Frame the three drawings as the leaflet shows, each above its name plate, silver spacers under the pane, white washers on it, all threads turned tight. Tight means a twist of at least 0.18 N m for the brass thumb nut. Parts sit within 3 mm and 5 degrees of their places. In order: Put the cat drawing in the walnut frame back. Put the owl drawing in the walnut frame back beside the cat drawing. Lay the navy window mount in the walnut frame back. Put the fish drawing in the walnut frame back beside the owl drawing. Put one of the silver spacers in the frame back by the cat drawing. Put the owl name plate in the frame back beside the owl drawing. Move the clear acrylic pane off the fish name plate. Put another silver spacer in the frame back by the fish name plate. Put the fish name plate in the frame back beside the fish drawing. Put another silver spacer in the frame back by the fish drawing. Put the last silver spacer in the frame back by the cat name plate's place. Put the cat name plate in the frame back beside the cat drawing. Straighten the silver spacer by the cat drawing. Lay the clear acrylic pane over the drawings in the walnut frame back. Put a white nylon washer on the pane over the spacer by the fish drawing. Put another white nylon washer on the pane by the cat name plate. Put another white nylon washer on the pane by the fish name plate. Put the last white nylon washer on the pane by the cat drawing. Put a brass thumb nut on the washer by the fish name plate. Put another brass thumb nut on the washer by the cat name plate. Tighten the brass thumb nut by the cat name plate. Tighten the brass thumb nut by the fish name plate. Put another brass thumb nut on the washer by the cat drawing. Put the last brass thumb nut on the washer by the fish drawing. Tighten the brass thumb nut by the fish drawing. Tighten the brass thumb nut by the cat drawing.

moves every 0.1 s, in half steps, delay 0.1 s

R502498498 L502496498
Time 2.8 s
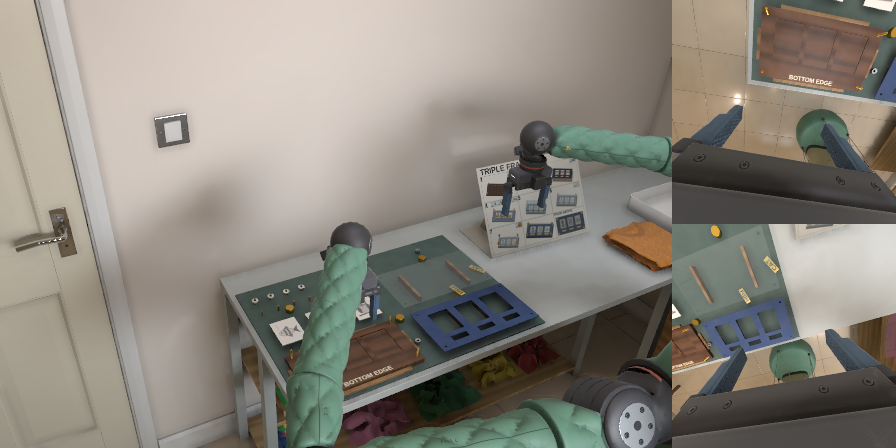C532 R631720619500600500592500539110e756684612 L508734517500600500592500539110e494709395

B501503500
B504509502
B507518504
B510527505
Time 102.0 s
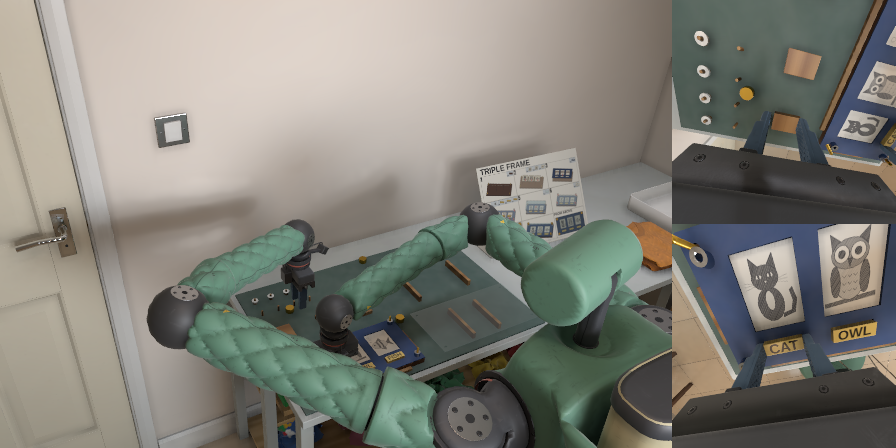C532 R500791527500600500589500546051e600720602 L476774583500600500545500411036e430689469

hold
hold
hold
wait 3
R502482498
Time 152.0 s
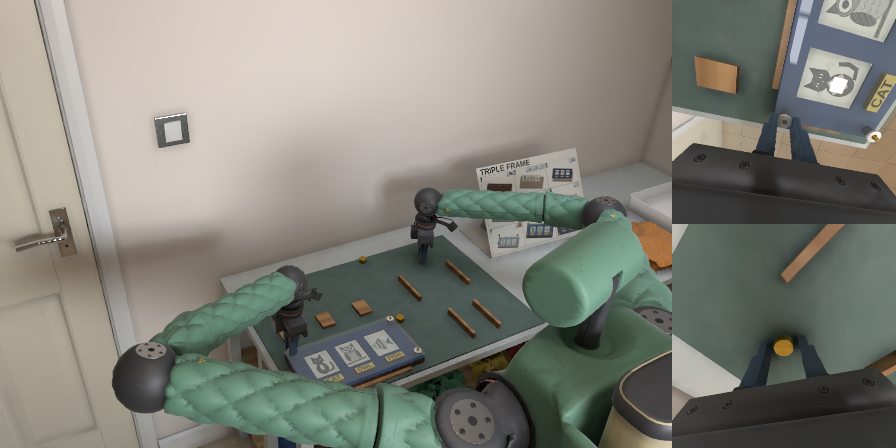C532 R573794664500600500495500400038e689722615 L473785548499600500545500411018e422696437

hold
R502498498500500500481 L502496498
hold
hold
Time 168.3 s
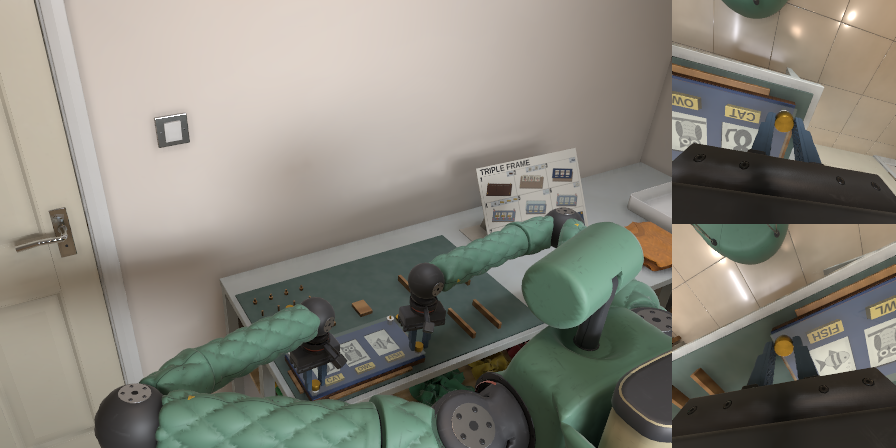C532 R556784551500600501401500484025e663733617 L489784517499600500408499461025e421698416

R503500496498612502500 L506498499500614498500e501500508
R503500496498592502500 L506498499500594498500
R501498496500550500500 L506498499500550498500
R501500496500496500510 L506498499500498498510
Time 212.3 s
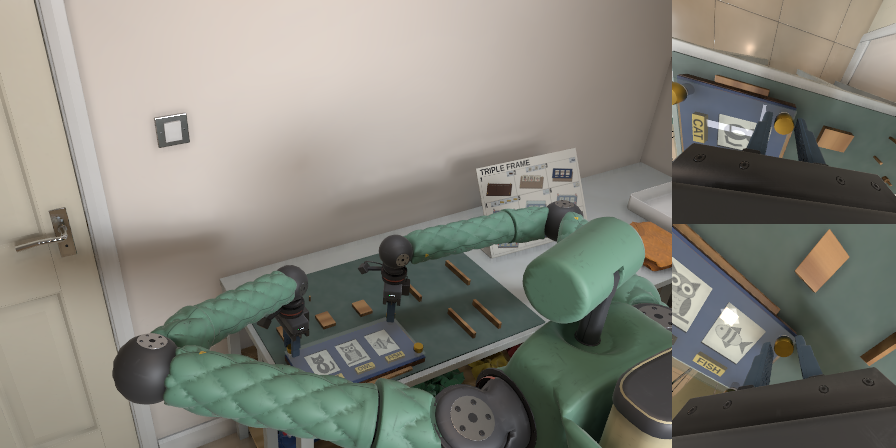C532 R540785582500600500504500600032e661726617 L473785548500600499442501581032e422692439

R502498498500492500500
hold
hold
hold
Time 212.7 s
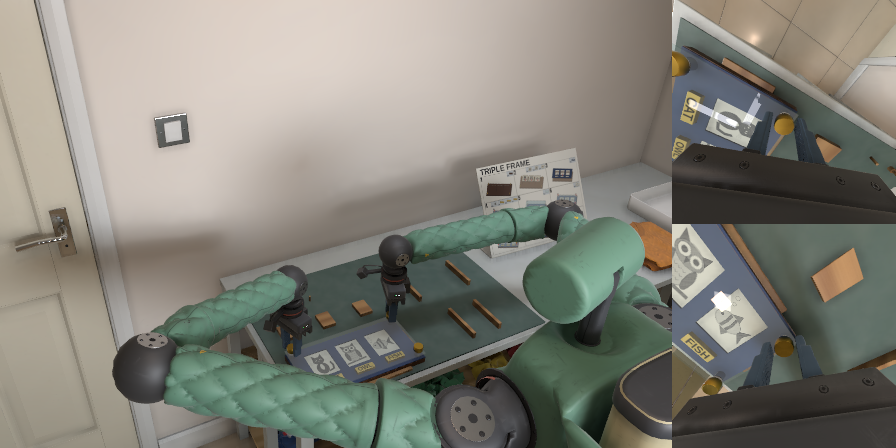C532 R540785582500600500488500599032e661726617 L473785548500600499430501571032e422692439

R502498498500546502487e496504499 L502496500500546500488e500502512
R502498498500590502500 L502496500500590500500
R504496501500610500500 L502498500500610500500e499508510
R502496500500612500500 L502498498500612500500e499504508
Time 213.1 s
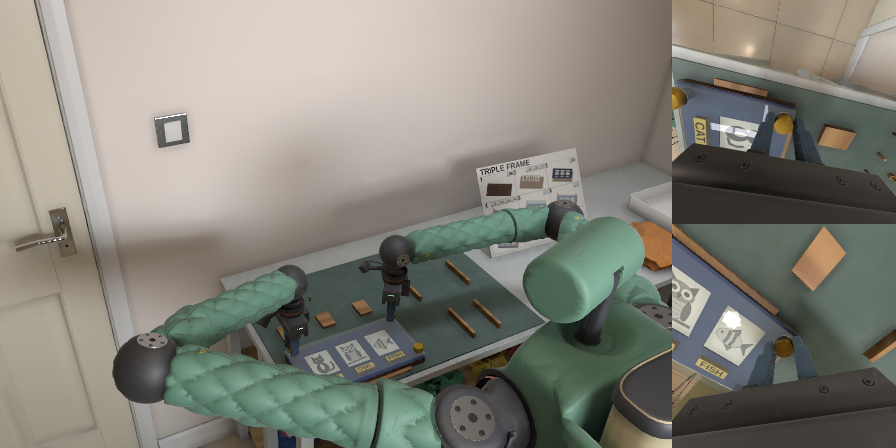C532 R540785582500600500529500596025e661726617 L473785548500600499464501593025e422692439

R502496500500612500500 L502498498500612500500
R502496500500614500500 L502498498500614500500e501504510
R502496500500614500490 L502498498500614500490
R502496500500612500500 L502498498500610500500e502504514
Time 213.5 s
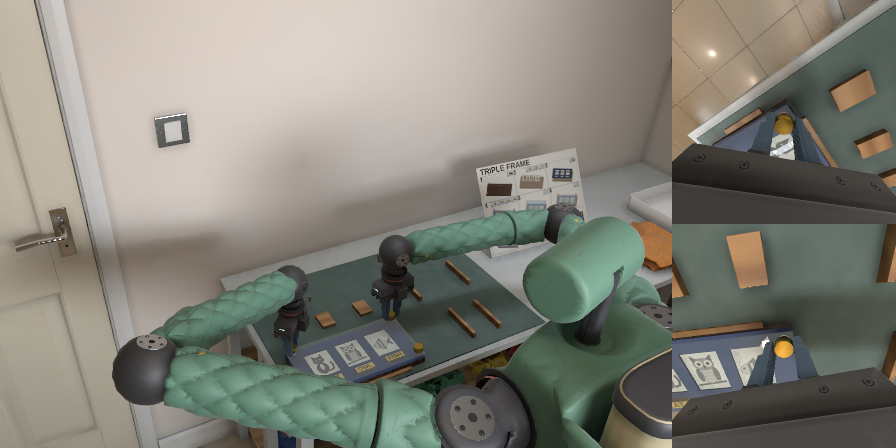C532 R540785582500600500589500545025e661729617 L473785548500600500543500590025e422693439

R502496500500610500500 L502498498498610500500
R502496500500612500500 L502498498498612500500e499506510
R502496498500614500500 L502498498498614500500
R502496498500612500500 L502498498498612500500e500504512
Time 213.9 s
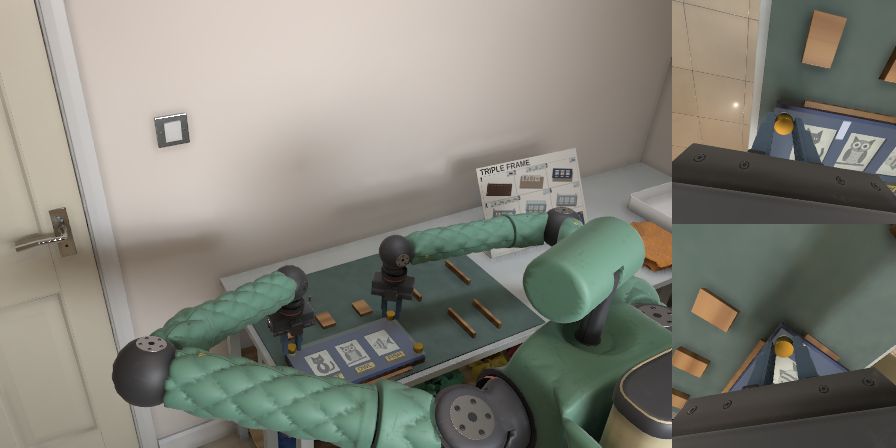C532 R540785582500600500595500468025e661732616 L473785549500600500594500533025e422693439

R502496498500614500500 L502498498498614500500
R502496498500614500500 L502498498500614500500e502502514
R502496498500614500500 L502498498500614500500
R502496498500612500500 L502498498500612500500e500504512
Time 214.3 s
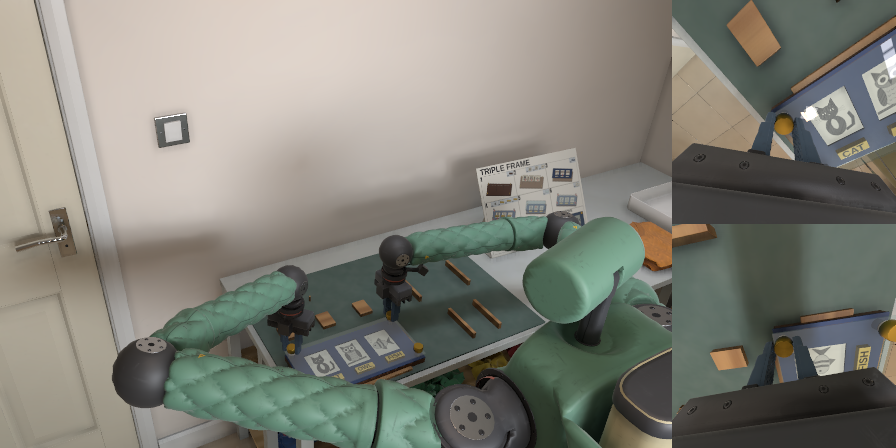C532 R540785582500600500542500409025e661735616 L473785549500600500589500455025e422694439

R502496498500612500500 L502498498500612500500
R502498500500612500500e496516497 L502498498498614500500e500504512
R502498500500612500500 L502498498498612500500
R502498500500612500500 L502498498500610500500e501502510
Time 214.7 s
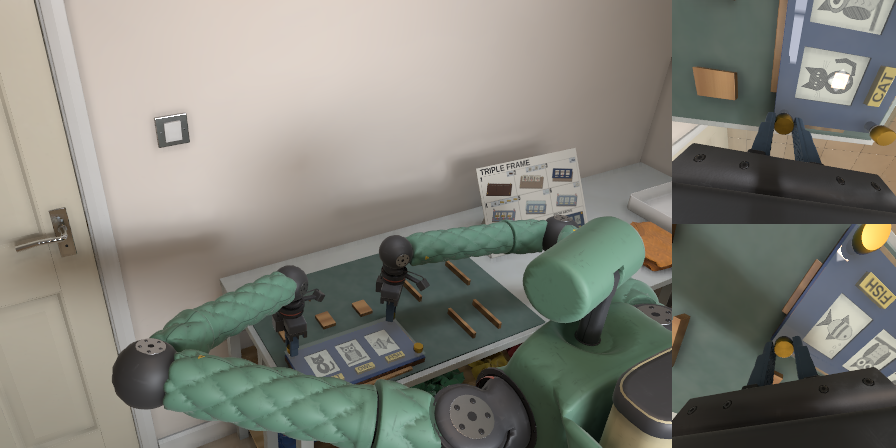C532 R540785582500600500464500407025e661738615 L473785548500600500529500404025e422695438

R502498500500614500500 L502498498498612500500
R502498500500612500500 L502498498498612500500e500502512
R502498500500614500500 L502498498498614500500
R502498500500612500500 L502498498500614500500e501504510
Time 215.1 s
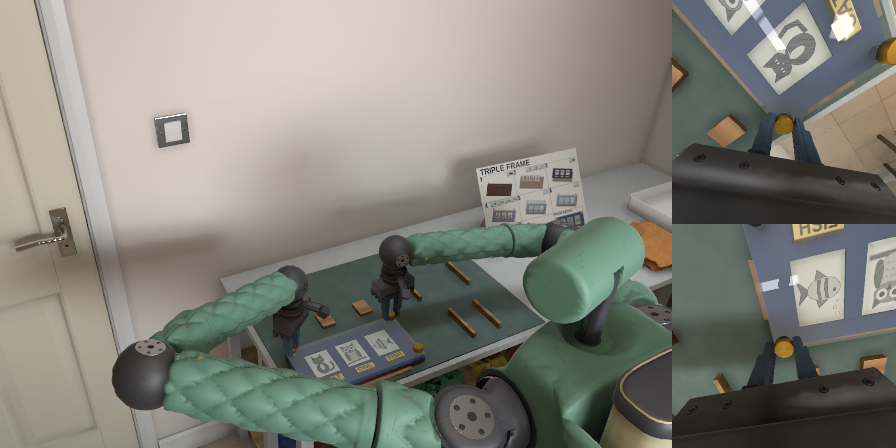C532 R540785582500600500408500462025e661742615 L473785548500600500451500413025e422695438

R502498500500612500500 L502498498500612500500
R502498500500614500500 L502498498498614500500e500502512
R502498500500612500500 L502498498498612500500
R504498501500612500500 L502498498500612500500e501502510
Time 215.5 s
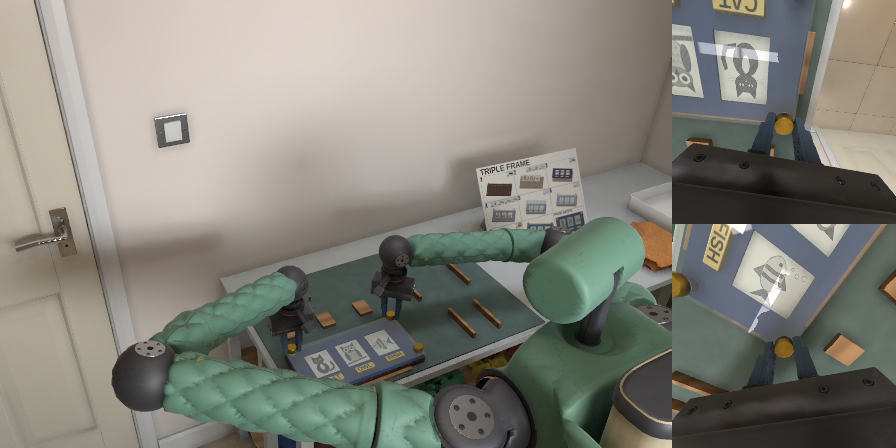C532 R540785582500600500408500540025e661746614 L473785548500600500403500475025e422696438

R504498499500592500500 L502498498500592500500
R504498499500552500500 L502498498500552500500
R504498499500496500510 L502498498500496500510
R504498499500438500507e497484504 L502498498500438500507e502500514
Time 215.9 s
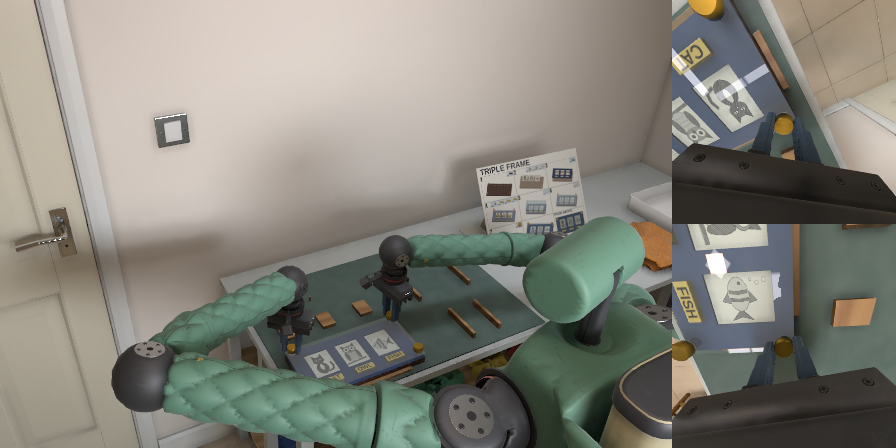C532 R540785582500600500440500580025e660750613 L473785548500600500403500526025e422696438

R504498499500402500500 L502498498500402500500
R502496500502386500500 L502498500500388500500e502500514
R502498498500386500500 L502498500500388500500
R502496498500388500500 L502496500500390500500e502498514
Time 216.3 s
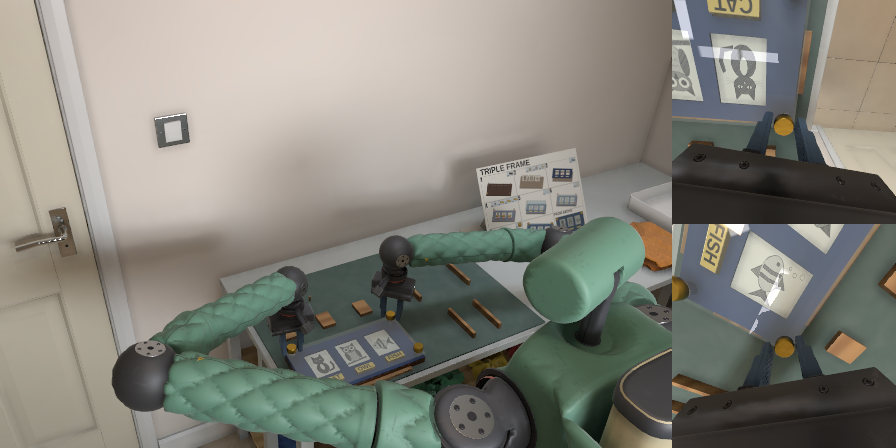C532 R540785582500600500403500524032e661746614 L473786548500600500409500459032e422696438

R502496500500390500500 L502496498500390500500
R502498498500388500500 L502496498500386502500e502496514
R502498498500386500500 L502496498500384502500
R502496500500386500500 L502494500500386502500e502500514
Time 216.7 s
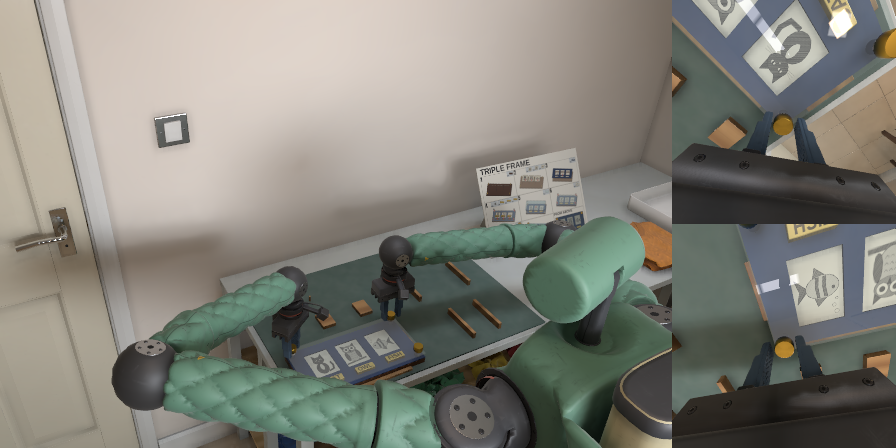C532 R540785582500600500415500447032e661742615 L473786548500600499466499406032e422695438

R502496500500388500500 L502496500500388500500
R502498498500388500500 L502496500500388500500e502498514
R502496498500386502500 L502498498500388500500
R502496498500388500500 L504496499500388502500e500500512
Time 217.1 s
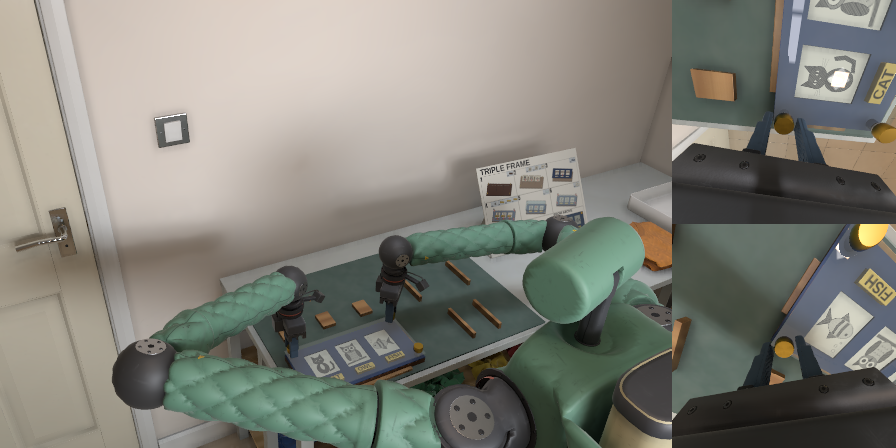C532 R540785582500600500480500402032e661738616 L473786548500600499544499410032e422695439

R502498498500390500500 L502498498500388502500e502498514
R500498500500386500500 L502496500502386502500
R502498500500388500500 L502496500502388500500e502500512
R502496500500388500500 L502498498500388500500
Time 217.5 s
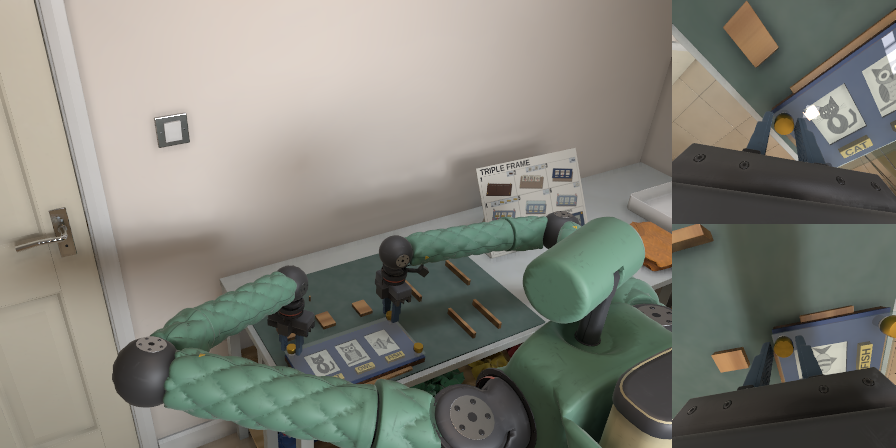C532 R540785582500600500556500417032e661735616 L473786548499600500595500470032e422694439

R502496498500388500500e496486501 L502496498500388500500e501500510
R502498498500388500500 L502498498500388500500
R502496498500388500500 L502496498500388500500e502498512
R504498499500386500500 L502498498500386500500
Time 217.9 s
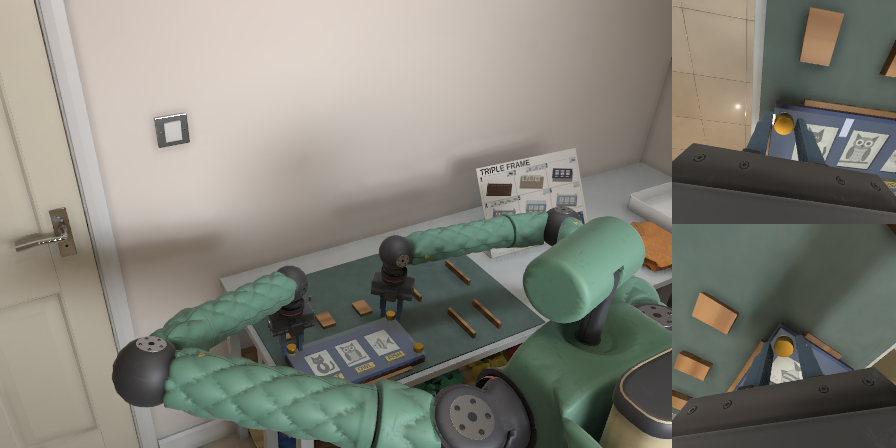C532 R540785582500600500599500484032e661731616 L473786548500600500588500548032e422694439

R502496500500388500500 L502496500500390502500e500500512
R502498500500388500500 L502496500500388502500e500498512
R502498500500390500500 L502496500500390500500
R502498498500388500500 L502496498502386500500e503496510
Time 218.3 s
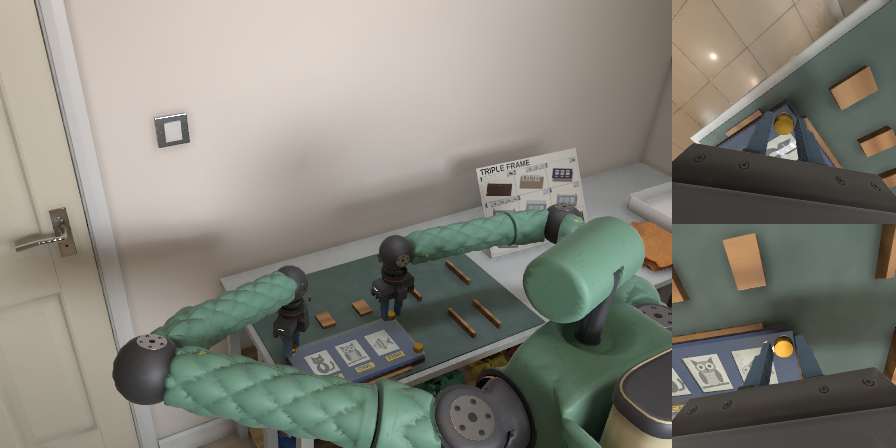C532 R540785582500600500581500559032e661729617 L473786548500600499527501596032e422693439

R502496498500386500500 L502496498502386502500
R502496498500386500500 L502496498500386502500
R502498500500390500500e494490501 L502498498500390500500e500502512
R502498500500424500500 L502498500500424500500
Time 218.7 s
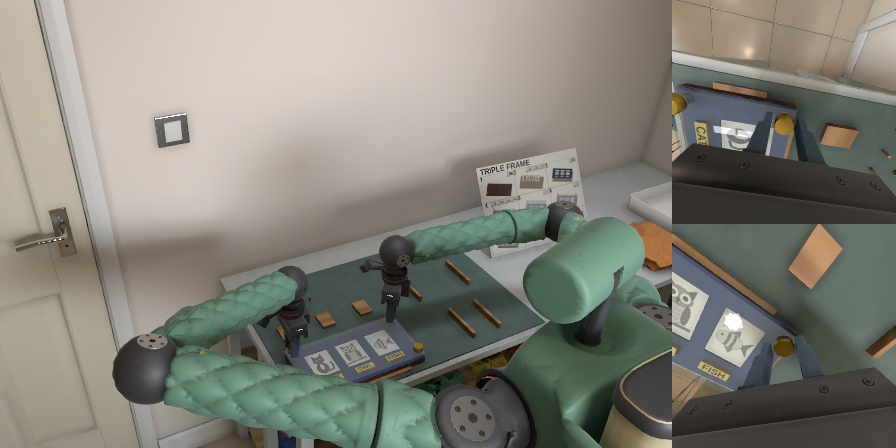C532 R540785582500600500513500599032e661727617 L473786548500600499449501586032e422692439

R502496498500468500500 L502496500500468500500
hold
L502496498
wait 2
R502498500500544500487 L502496498500544500488
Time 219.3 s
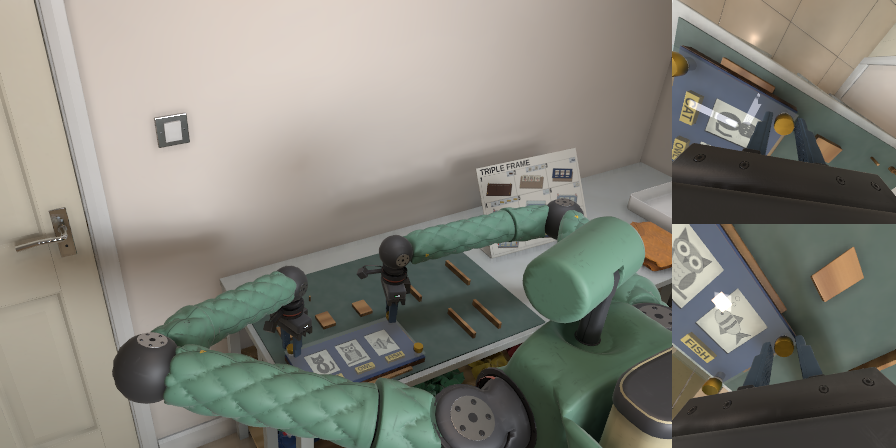C532 R540785582500600500489500599032e661725617 L473786548500600499430501571032e422692439

R502498500500590500500 L502496498500590500500e501504510
R502498498500610500500 L502498500500610500500
R502498498500612500500 L502496500500614500500e500504512
R502498498500612500500 L502496500500612500500
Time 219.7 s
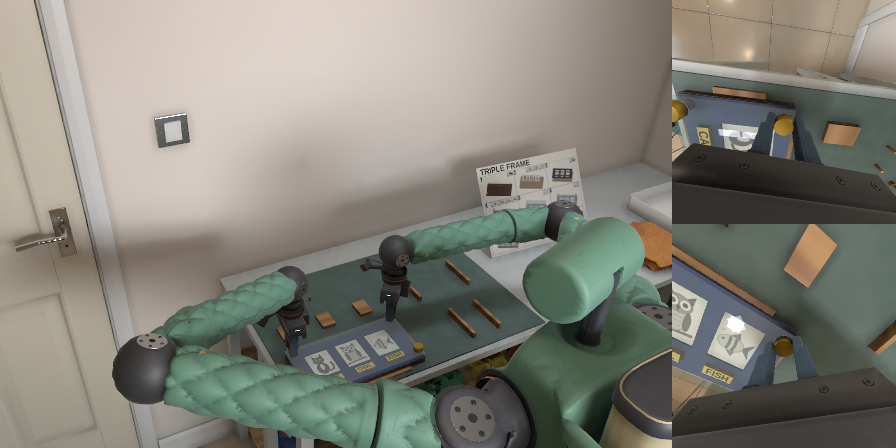C532 R540785582500600500538500592025e661727617 L473786548500600499473501596025e422693439

R502498498502614500491 L502496500500614500500e499504508
R502498498502612500500 L502496500500612500490
R502498498500612500500 L502496498500612500500e501502510
R502498498500612502500 L502496498500610500500
